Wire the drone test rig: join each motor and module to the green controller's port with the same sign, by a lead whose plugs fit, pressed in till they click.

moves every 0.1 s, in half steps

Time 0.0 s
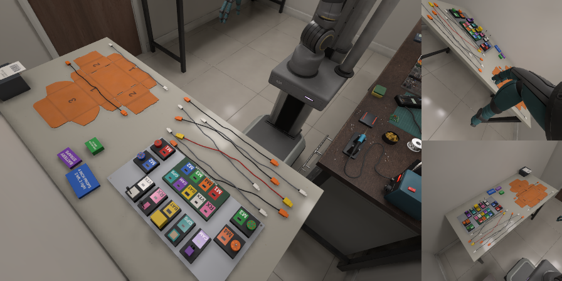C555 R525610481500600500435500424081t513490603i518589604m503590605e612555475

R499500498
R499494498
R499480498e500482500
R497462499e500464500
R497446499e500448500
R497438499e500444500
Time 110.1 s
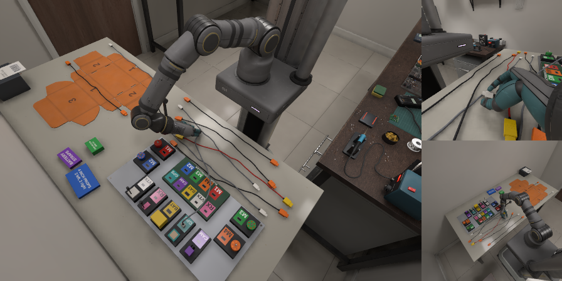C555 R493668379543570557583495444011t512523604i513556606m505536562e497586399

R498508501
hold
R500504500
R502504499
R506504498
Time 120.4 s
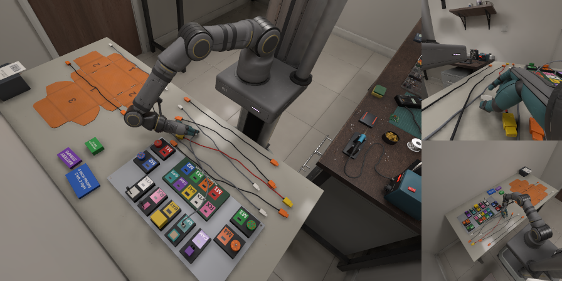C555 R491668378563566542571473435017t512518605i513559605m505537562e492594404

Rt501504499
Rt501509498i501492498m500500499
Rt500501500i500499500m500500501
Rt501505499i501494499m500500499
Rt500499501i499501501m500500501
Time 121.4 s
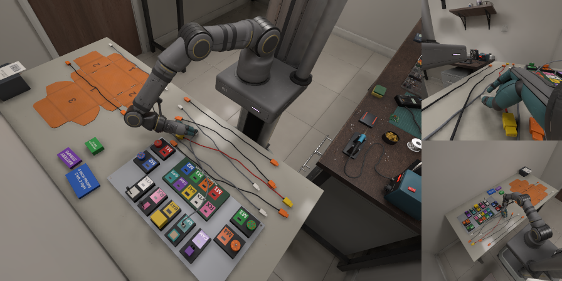C555 R491668378563566542571473435006t513526604i513553605m505537562e492595404

hold
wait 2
R499502498500496500500
R500506496500492500500
R500510496500492500500
R499510498
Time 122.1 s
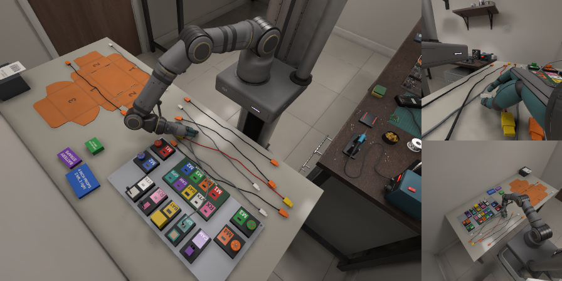C555 R491669377561566544573473438009t512524604i513554605m505537563e492596404

R500510500500498500500
R500508500
R500508500
R498508501
R498508501
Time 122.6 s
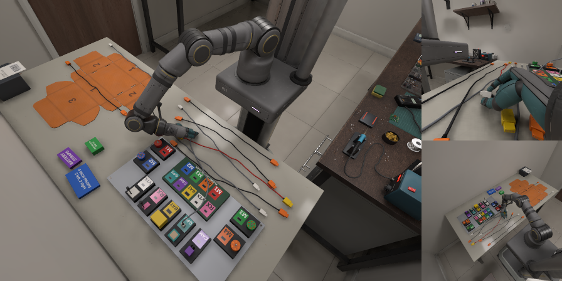C555 R491670377561566544574473438009t512524604i513554605m505537563e492598403

R499508503
hold
R499506503
hold
hold
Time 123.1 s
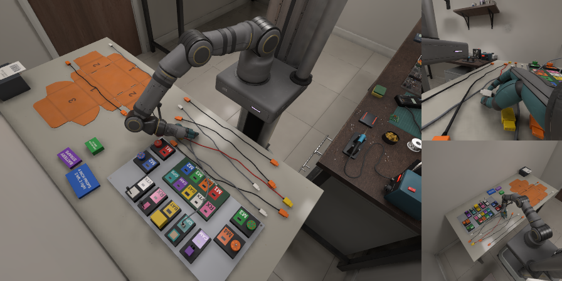C555 R491671377561566544574473438009t514525604i513557606m505537563e492599403

hold
Rt498498500i499496499
R500500500
R502490499i500495499
R502484499t499500500
R498480501t500507499i501492498m500500499
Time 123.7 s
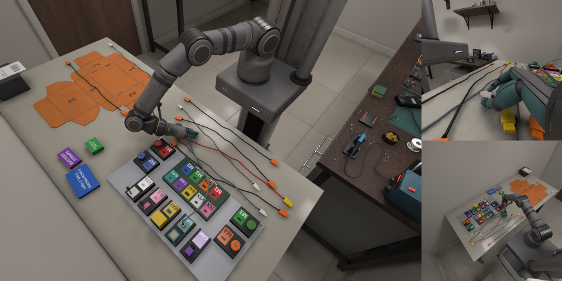C555 R491670377561566544574473438009t512524604i513554605m505537562e492598403

R495482504t501513496i502488496m500500497
R490488507t502517495i503485495
R488494507t500497501i499504501m500500501
R492502506t500499501i499502501m500500501
R495506504t499493503i498507503m500500502
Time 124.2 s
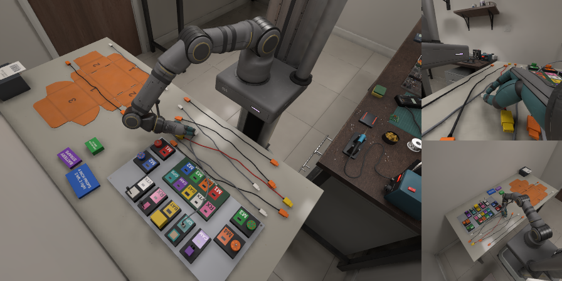C555 R490668378561566544574473438000t513532603i514547604m505537561e492597404

R500508500
R502508499t500496501
R506508498
R507508497
R508506494
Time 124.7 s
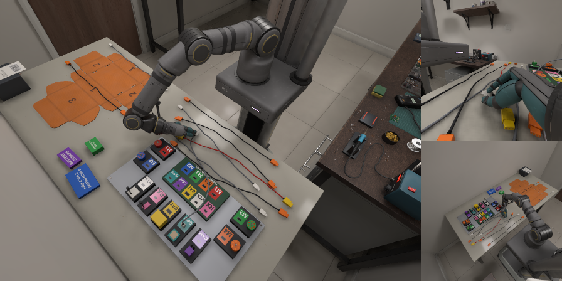C555 R490670378561566544574473438004t513527604i513551606m505537562e492598404

R508506494
R508504494i500501500
R507504497
R506502498
hold
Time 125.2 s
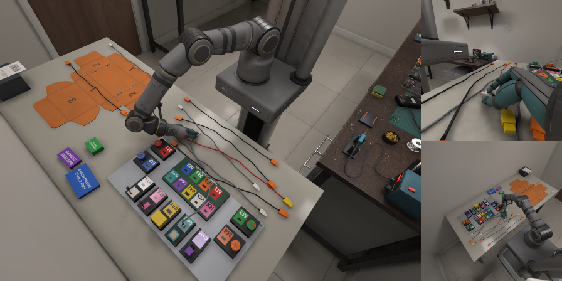C555 R492671377561566544574473438004t513527604i513551606m505537562e492598403

hold
Ri500501499
hold
hold
R500500500i499501500
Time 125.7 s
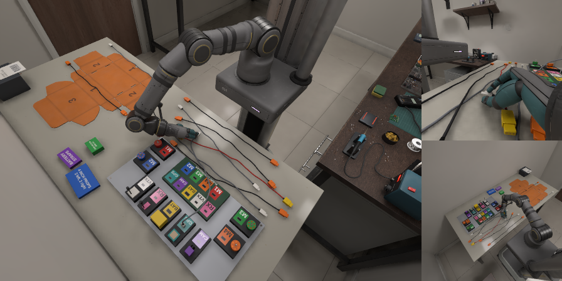C555 R492671377561566544574473438004t513527604i513552605m505537562e492598403

hold
Ri499500501
hold
hold
hold
R504500498498502501500t500498500i500502500
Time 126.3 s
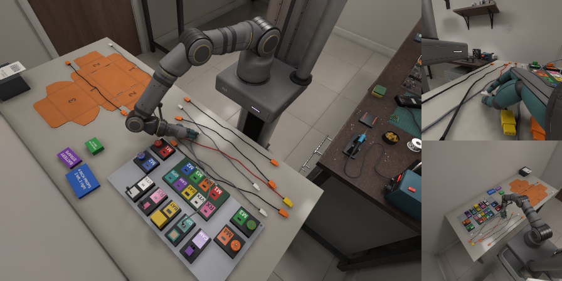C555 R492671377561566544574473438004t513527604i513552606m505537562e492598403

R508500494497506503500
R512500493498508505500
R513502490504510509500i499502500
R510504493512510517500i500501500
R508506494518510523500i500499500e518460486
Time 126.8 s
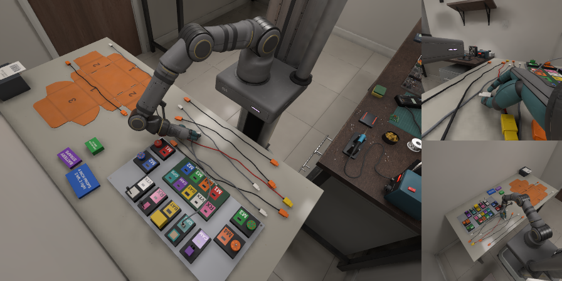C555 R494671375560568542571478434007t514525604i513554605m505537562e493594403

R505508496519510524500i500499500e521462482
R503510497518508521500t499502500i500497500
R502508499513506514500t498504500i500495500
R501508502i501495500
Rt497502499i500496499
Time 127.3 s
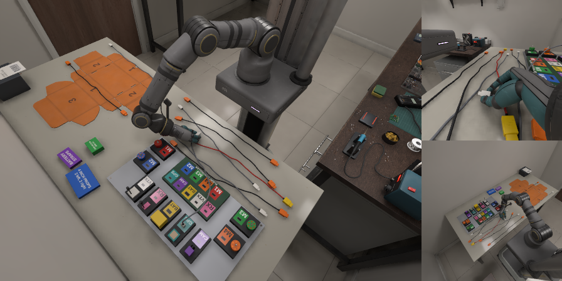C555 R495672375553571547570495428005t515527605i513551606m505537562e496588400

Rt499509497i502490496m500500498
Rt499515494i502484493m500500497
Rt500516494i503484493
Rt499516494i502484494m500500497
hold
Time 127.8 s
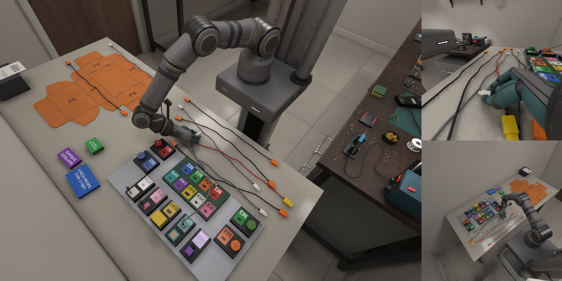C555 R495672375553571547570495428001t516529604i514549605m505537559e496588400

Rm500500497
R498506501
R498502501500500504500
R500492500501500508500i503485494m500500498
R499476498501500522500
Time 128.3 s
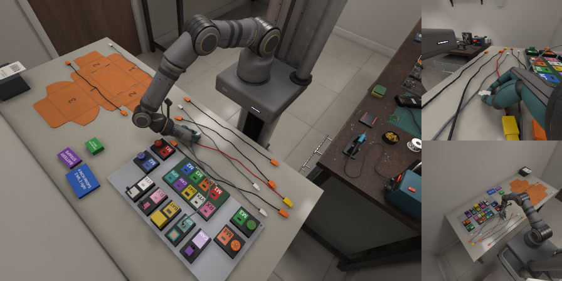C555 R495672375552572547570496428002t515529604i513549605m505537556e497587400

R501456493502500536500
R501442487502500554500t500510497i501489496m500500498
R502440480502498565500t500508498i501491497
R499444477501498572500t500510497i501489496m500501498
R500452474499500572500t500512496i502488496
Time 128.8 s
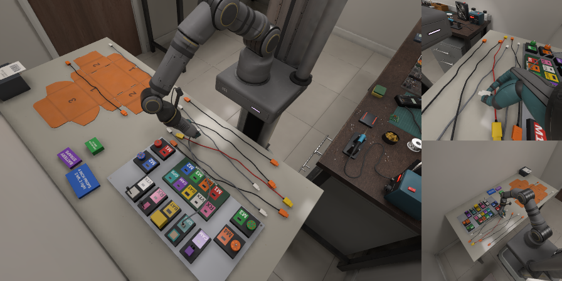C555 R494662372523585548566523429003t515528604i513549605m505537553e509565401

R499458472495500574500t501514495i503486495
R498462470492500573500t501516494i503485494
R497466468487500571500t501513496i502487495
R496470467483498571500t500507498i500492497
R494474466475496568500t500505499i500494498
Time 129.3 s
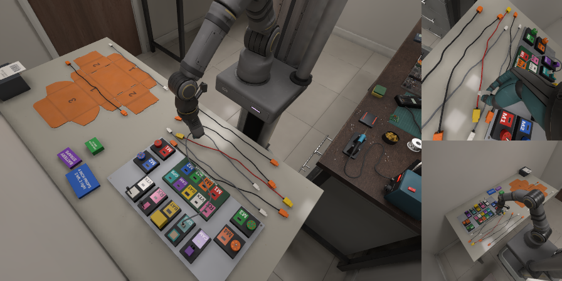C555 R492655366476587543546549426003t516528604i514550605m505538553e529550406

R493478464470494566500t500507498i500493498
R490480463463492560500t500509497i501491497
R490484461458488553500t500507498i500494498
R490486461454484546500t500506498
R490490461454480540500
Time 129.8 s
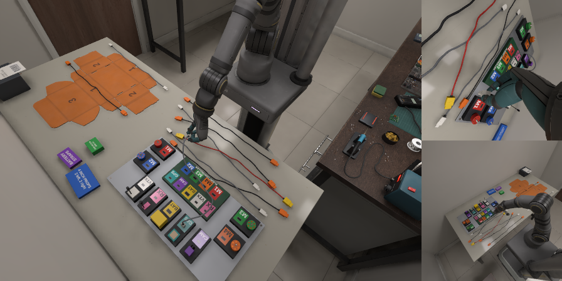C555 R489651357439577518531544416003t516529604i513550605m505538553e539544412

R485492461453478533500
R483494460456476525500t500508498i501491497
R481496460460474517500t500507498i501492497
R483500461464472507500t500506499i501493498
R484502463469470498500t500507498i501493498
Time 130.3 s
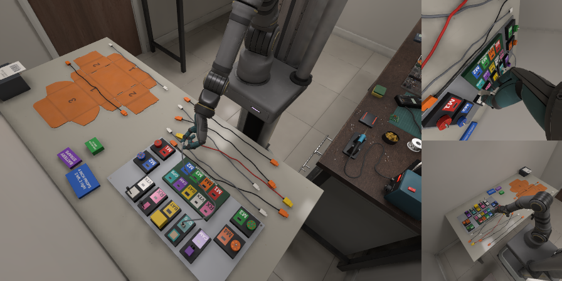C555 R485649348426565484539524411003t516528604i513550605m505538553e535545412

R483504466474468491500t500506498
R481506467479468487500
R481508467485468485500t500507498i501492497
R479512466486468482500t500506498i501493498
R476516465489466479500
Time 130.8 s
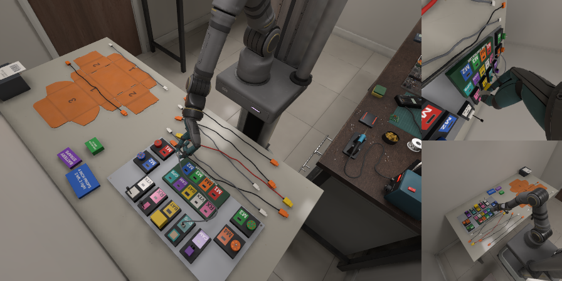C555 R482650339438566459560506420003t516528604i513550605m505538553e523550410

R474526461493468479500
R470538456497474482500
R472546455499484487500
R475546463499492494500
R483536475
